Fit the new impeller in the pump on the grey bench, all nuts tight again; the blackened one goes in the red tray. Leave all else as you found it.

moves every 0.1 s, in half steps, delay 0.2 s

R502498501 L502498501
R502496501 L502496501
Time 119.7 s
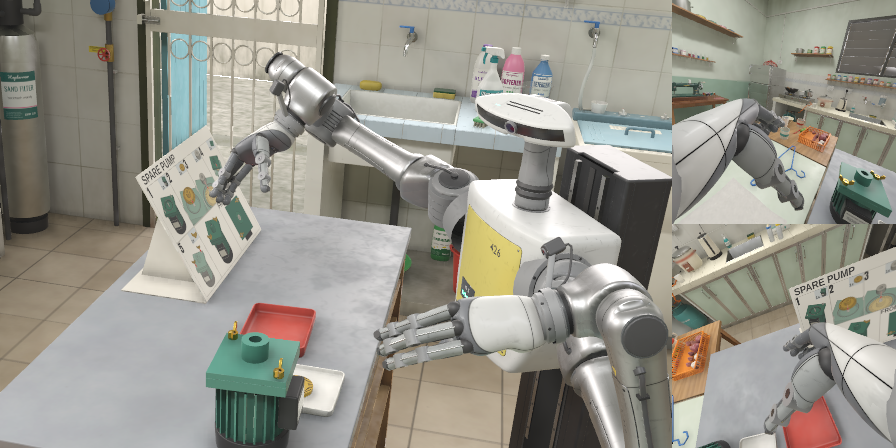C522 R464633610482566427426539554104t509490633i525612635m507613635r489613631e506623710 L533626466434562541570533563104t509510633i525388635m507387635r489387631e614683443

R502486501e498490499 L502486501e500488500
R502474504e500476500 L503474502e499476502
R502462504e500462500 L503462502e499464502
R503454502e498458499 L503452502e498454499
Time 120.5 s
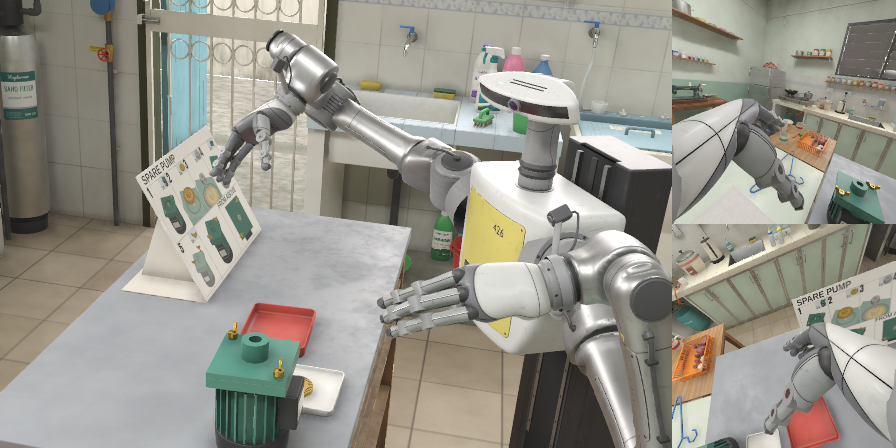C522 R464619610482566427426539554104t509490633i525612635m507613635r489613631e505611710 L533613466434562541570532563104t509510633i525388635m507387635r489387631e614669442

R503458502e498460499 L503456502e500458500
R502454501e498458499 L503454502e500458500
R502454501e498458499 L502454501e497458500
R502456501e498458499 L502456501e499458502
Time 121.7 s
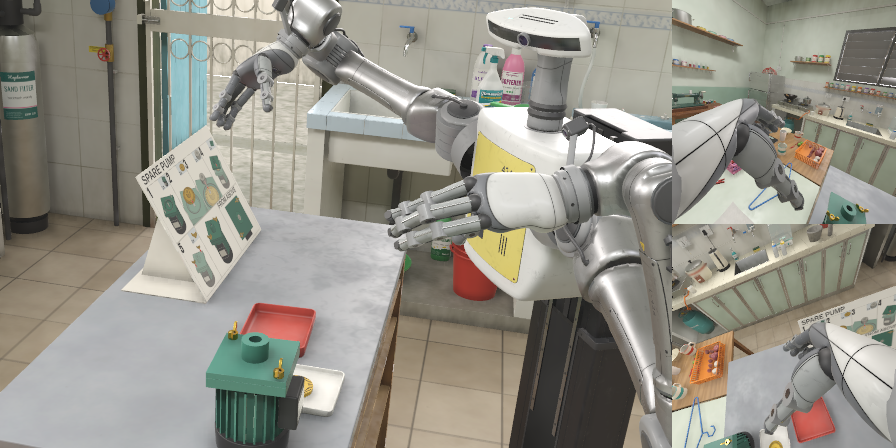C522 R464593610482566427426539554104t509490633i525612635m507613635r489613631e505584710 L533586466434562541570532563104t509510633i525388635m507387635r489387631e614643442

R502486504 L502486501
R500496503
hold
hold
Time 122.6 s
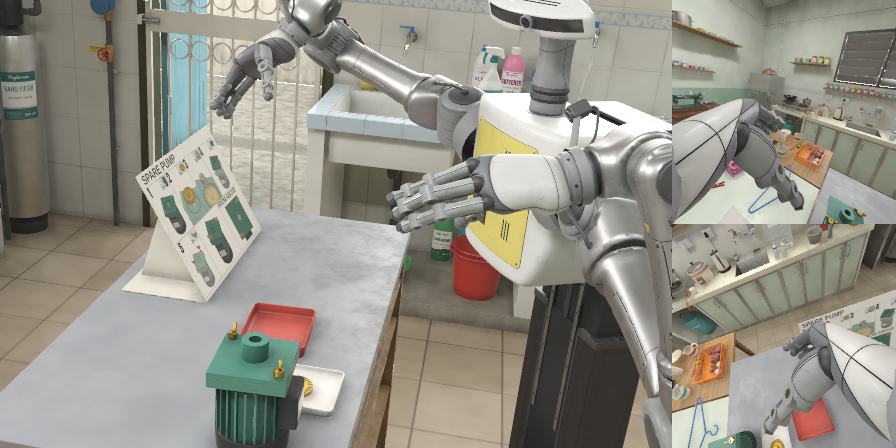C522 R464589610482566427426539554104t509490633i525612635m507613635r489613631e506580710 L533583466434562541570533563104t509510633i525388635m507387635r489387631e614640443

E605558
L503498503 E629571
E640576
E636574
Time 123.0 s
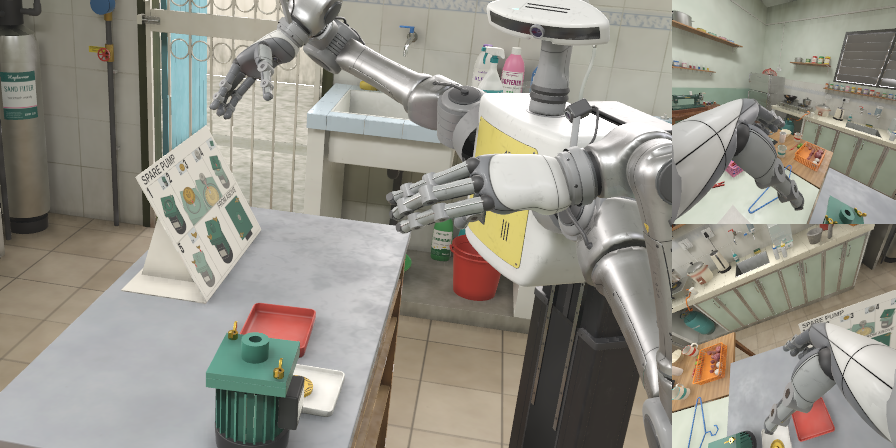C522 R464589610482566427426539554104t509490633i525612635m507613635r489613631e506580710 L533583466434562541570532563104t509510633i525388635m507387635r489387631e614640443

E617564
E587548
hold
hold
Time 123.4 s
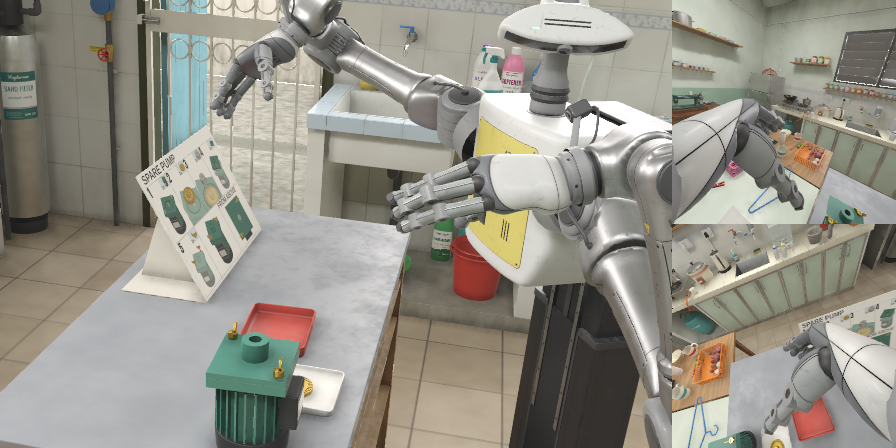C522 R464589610482566427426539554104t509490633i525612635m507613635r489613631e506580710 L533583466434562541570532563104t509510633i525388635m507387635r489387631e614640443

hold
hold
hold
hold
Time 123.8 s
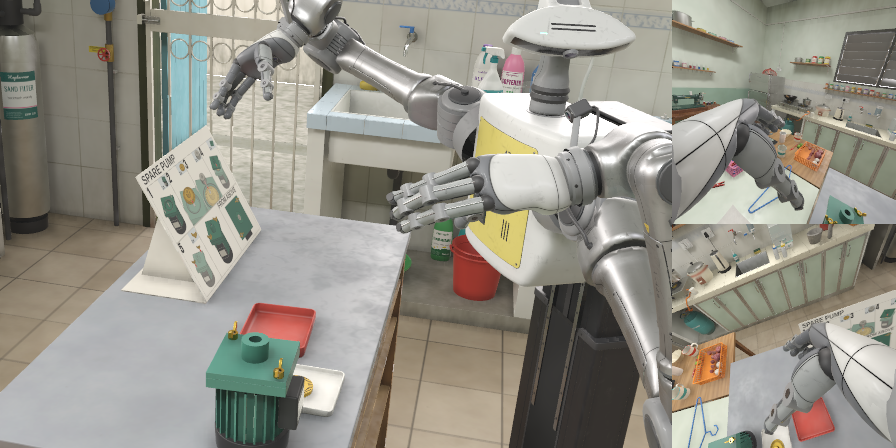C522 R464589610482566427426539554104t509490633i525612635m507613635r489613631e506580710 L533583466434562541570532563104t509510633i525388635m507387635r489387631e614640443

hold
B500502500
B497510501
B493524501
B490539502
B487550503
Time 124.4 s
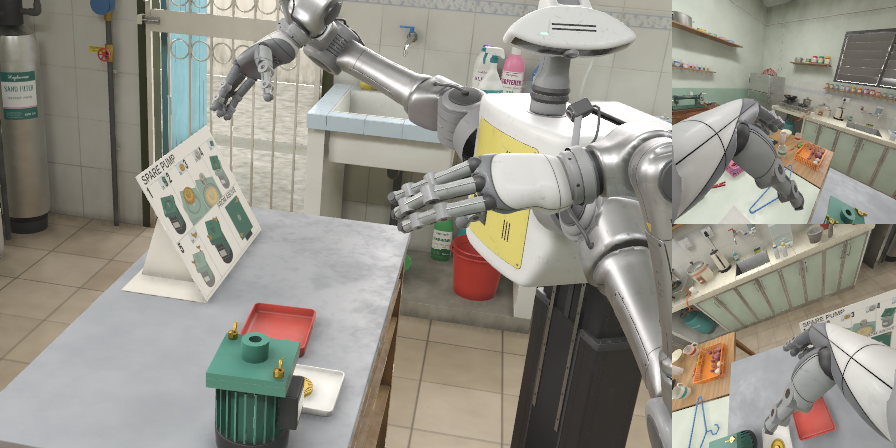C522 R465590607482566427426540554104t509490633i525612635m507613635r489613631e508580706 L535583464434563541570533563104t509510633i525388635m507387635r489387631e617640439

B486555503
B486555503
B487548503
B489538502
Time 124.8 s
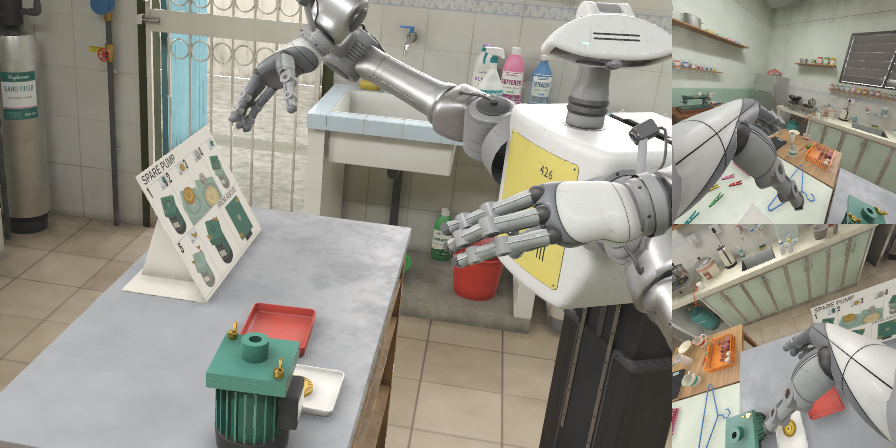C522 R478589583483567427425539553104t509490633i525612635m507613635r489613631e518580686 L549583440433562541569532564104t509510633i525388635m507387635r489387631e629640419

B494524501
hold
hold
hold
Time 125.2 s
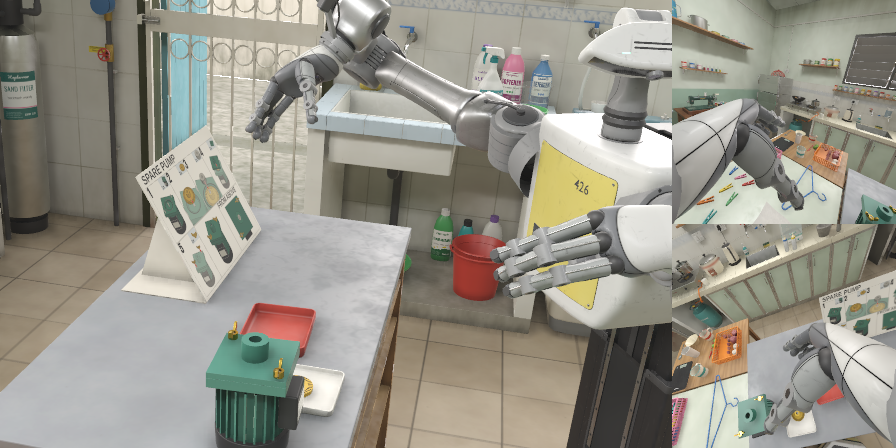C522 R484589573483566427425539553104t509490633i525612635m507613635r489613631e524580676 L556583431433562541569533564104t509510633i525388635m507387635r489387631e635639410

hold
hold
hold
hold
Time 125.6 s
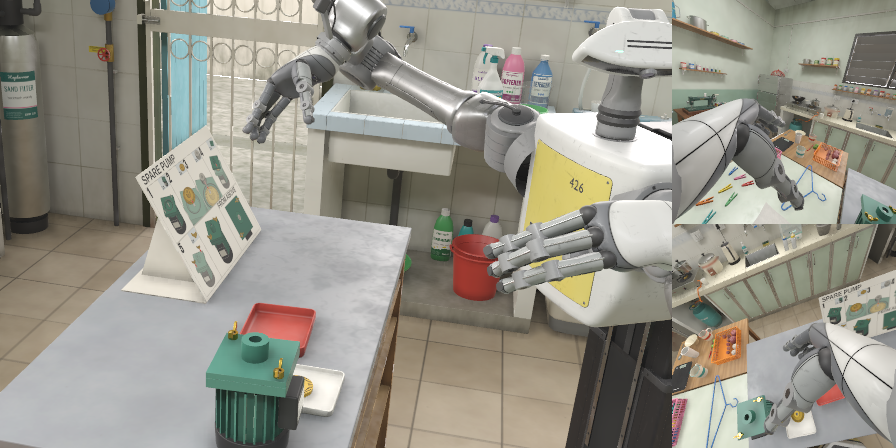C522 R483589575483566427425539553104t509490633i525612635m507613635r489613631e524580675 L555583432433562540569533564104t509510633i525388635m507387635r489387631e636640409

hold
hold
hold
hold
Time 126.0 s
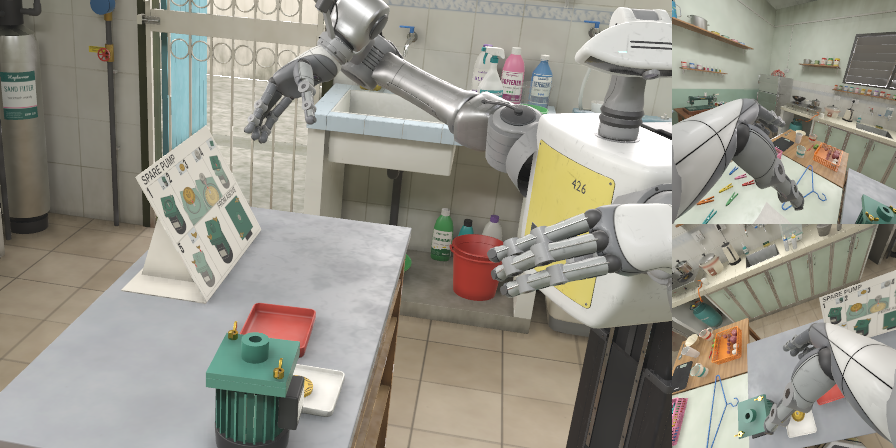C522 R483589574483566427425539553104t509490633i525612635m507613635r489613631e524580675 L555583432433562541569532564104t509510633i525388635m507387635r489387631e636640409

E492499
E472497
E443493
E412488
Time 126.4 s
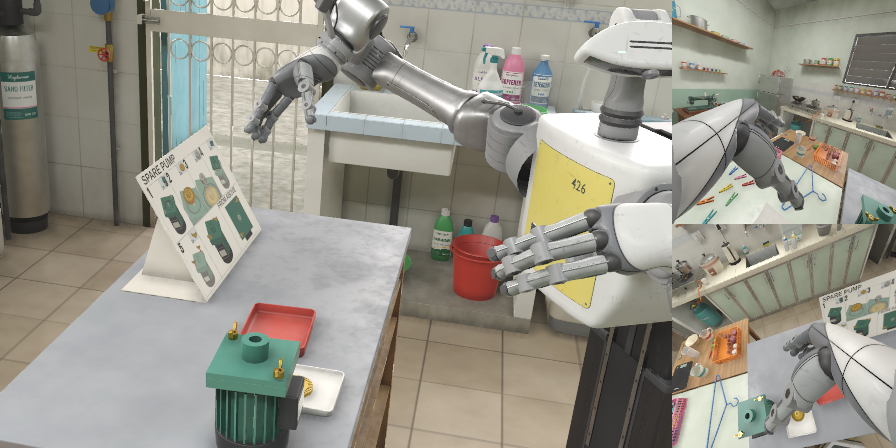C522 R483589574483566427425539553104t509490633i525612635m507613635r489613631e524580675 L555583431433562541569532564104t509510633i525388635m507387635r489387631e636640409

E383484
E360481
E343480
E335478
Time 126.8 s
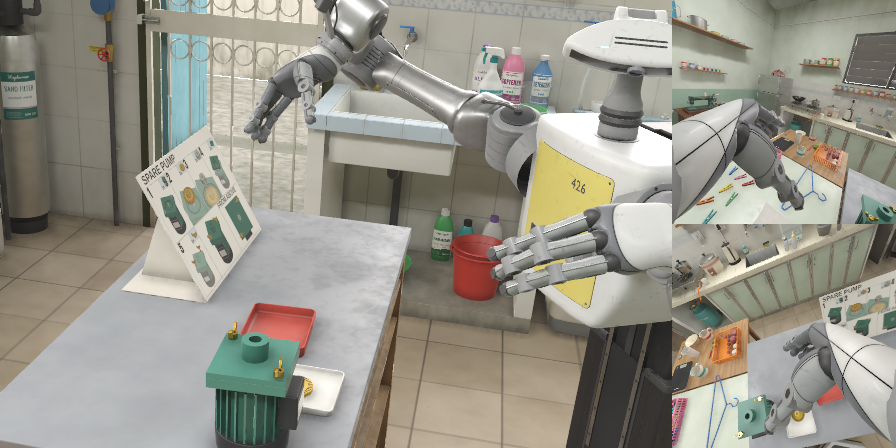C522 R483589574483566427425539553104t509490633i525612635m507613635r489613631e524580675 L555583432433562541569532564104t509510633i525388635m507387635r489387631e636640409

E335478
E343479
E359482
E383485
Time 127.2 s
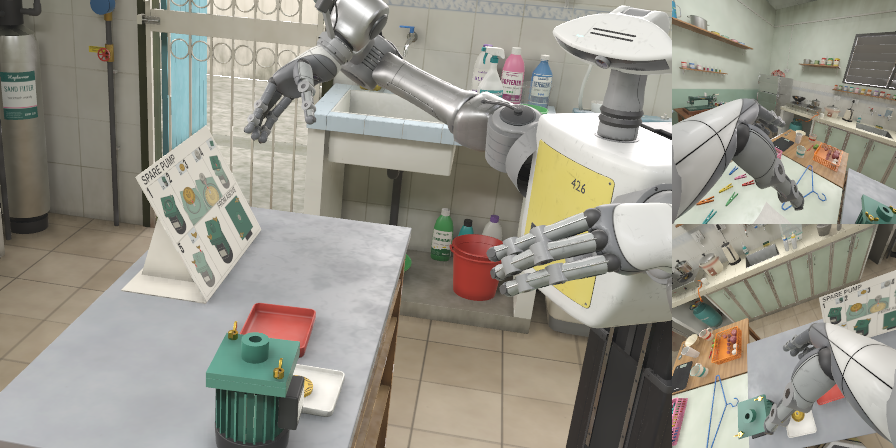C522 R483589574483566427425539553104t509490633i525612635m507613635r489613631e524580675 L555583432433562541569532564104t509510633i525388635m507387635r489387631e636640409

E412489
E445493
hold
hold
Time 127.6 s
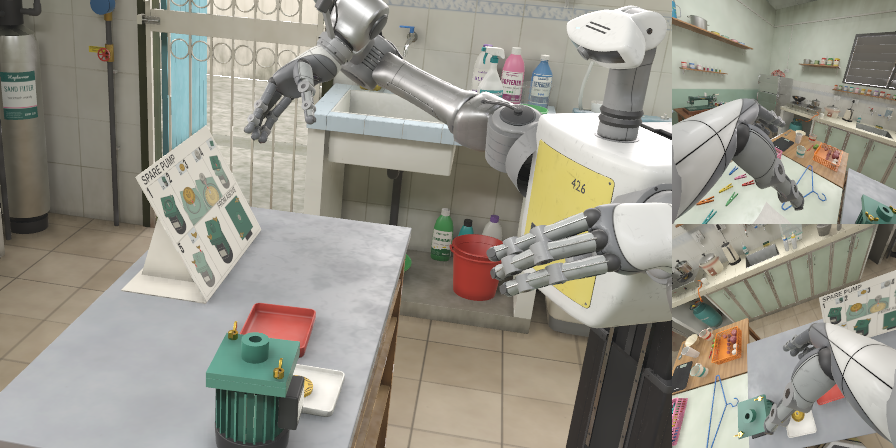C522 R483589574483566427425539553104t509490633i525612635m507613635r489613631e524580675 L555583432433562541569532564104t509510633i525388635m507387635r489387631e636640409

hold
hold
hold
hold
hold
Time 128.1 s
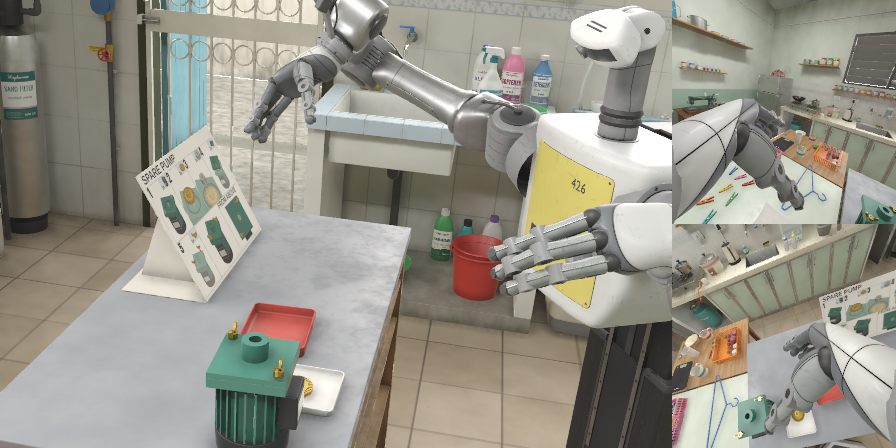C522 R483589574483566427425539553104t509490633i525612635m507613635r489613631e524580675 L555583432433562541569532564104t509510633i525388635m507387635r489387631e636640409

Rt501508502i500505498m500502500
Rt505535505i501516493m500511498r499506498
Rt512572497i503530482m499533490r498513496
Rt518594473i503534474m498544480r495531485
Rt515575466m498531484r494529484
Ri501512488m499514489r495524482
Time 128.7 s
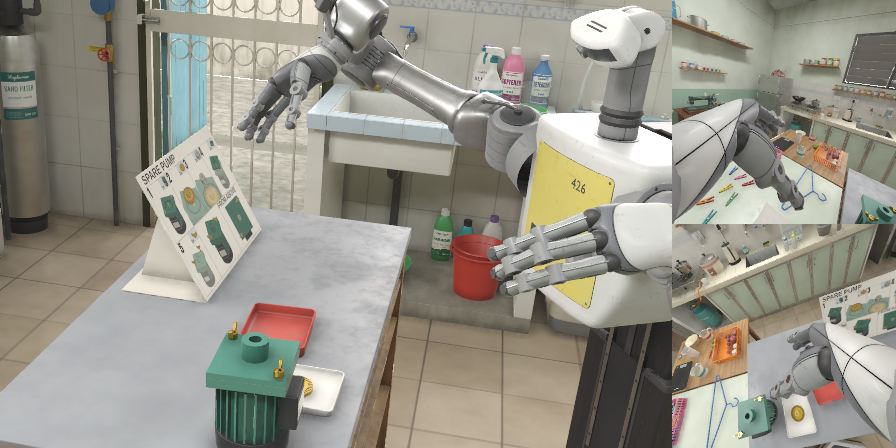C522 R483589574483566427425539553066t521561631i527641619m506647625r486631625e524580675 L555583432433562541569532564104t509510633i525388635m507387635r489387631e636640409

Ri501505494m500508492r498509492
Rt501504494i498499500m500501499r499502498
Rt499492499i492472520m499464520r500482513
Rt496473496i490435527m500408514r503433519
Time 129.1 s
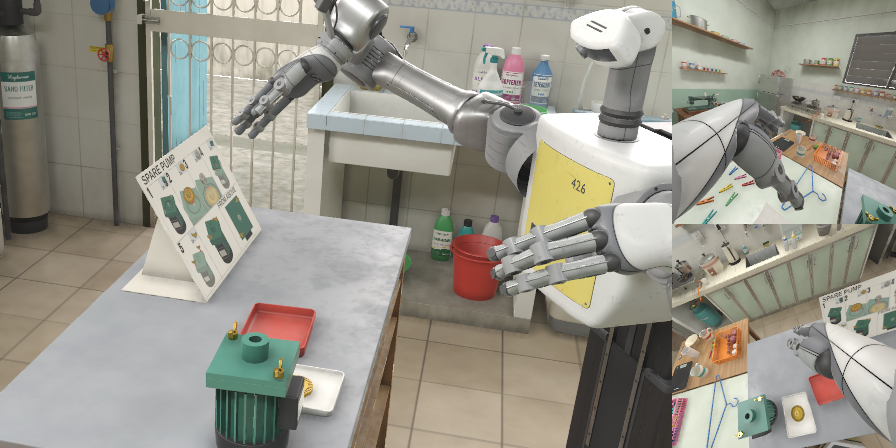C522 R483589574483566427425539553038t530602604i527649612m505664612r481652610e524580675 L555583432433562541569532564104t509510633i525388635m507387635r489387631e636640409

Rt493453488i494419517m502397474r507401486
Rt494457485i499435502m502433450r507420449
Rt497475485i502464496m502477462r505464450
Ri501486497m501496487r501494476
